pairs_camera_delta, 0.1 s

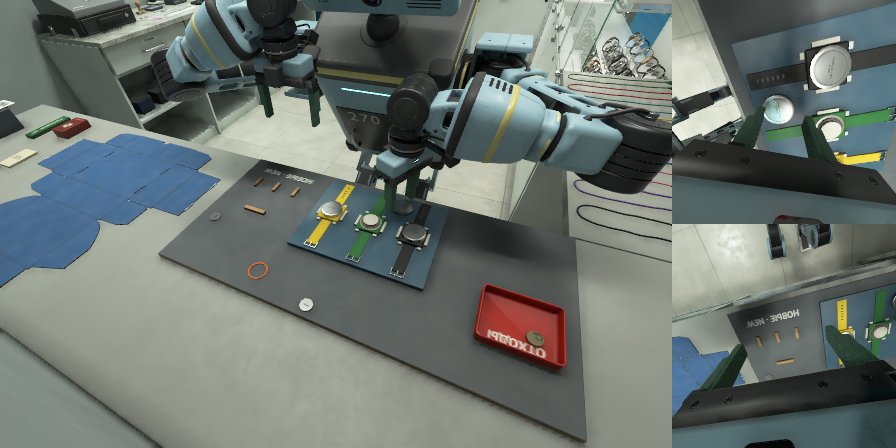R -98 -239 681, 5 70 71, 89 29 -35, 110. L 135 -53 652, 5 70 71, -77 48 -42, 53. Base. Camera 493, -5 -70 -71

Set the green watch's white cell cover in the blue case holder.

R: position x=+0 y=+0 z=+0 | L: position x=-28 y=+7 z=-19 rotation rx=+0.0 ry=-0.1 rz=+0.0 grip=-18 | base forward=+0 left=+0 turn_left=+0.0
